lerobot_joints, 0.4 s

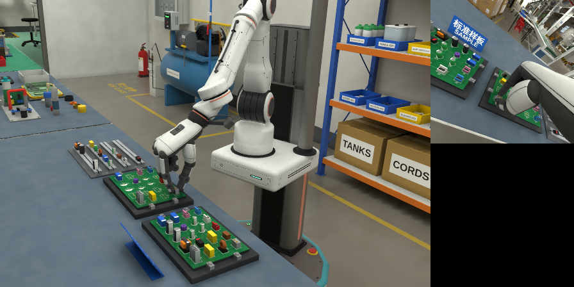R joints -15 -2 133 -62 32 74, 546 66 48, 2 0 -100, 93 -37 2, 0, tips 22 50 176, 23 77 179, 9 64 89, -15 61 79, -31 59 72. Torso joints 360. Base. Camera 1356 882 605, -72 -60 -35, -64 76 3
{"j1.pos": -15.4, "j2.pos": -2.1, "j3.pos": 133.0, "j4.pos": -61.9, "j5.pos": 31.6, "j6.pos": 73.8, "grip.pos": 0, "thumb_x.pos": 21.6, "thumb_y.pos": 50.3, "thumb_z.pos": 176.0, "index_x.pos": 23.0, "index_y.pos": 77.4, "index_z.pos": 178.6, "middle_x.pos": 9.2, "middle_y.pos": 64.0, "middle_z.pos": 88.8, "ring_x.pos": -14.6, "ring_y.pos": 60.8, "ring_z.pos": 79.4, "little_x.pos": -31.0, "little_y.pos": 59.1, "little_z.pos": 71.9, "t1.pos": 360.4, "forward.pos": 0.0, "left.pos": 0.0, "turn_left.pos": 0.0}

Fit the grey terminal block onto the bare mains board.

{"j1.pos": -15.5, "j2.pos": -2.8, "j3.pos": 132.8, "j4.pos": -60.6, "j5.pos": 32.4, "j6.pos": 71.9, "grip.pos": 2, "thumb_x.pos": 21.7, "thumb_y.pos": 47.3, "thumb_z.pos": 176.2, "index_x.pos": 23.2, "index_y.pos": 79.7, "index_z.pos": 179.1, "middle_x.pos": 9.1, "middle_y.pos": 63.4, "middle_z.pos": 88.8, "ring_x.pos": -15.0, "ring_y.pos": 61.3, "ring_z.pos": 79.0, "little_x.pos": -30.3, "little_y.pos": 59.0, "little_z.pos": 71.9, "t1.pos": 360.3, "forward.pos": 0.0, "left.pos": 0.0, "turn_left.pos": 0.0}
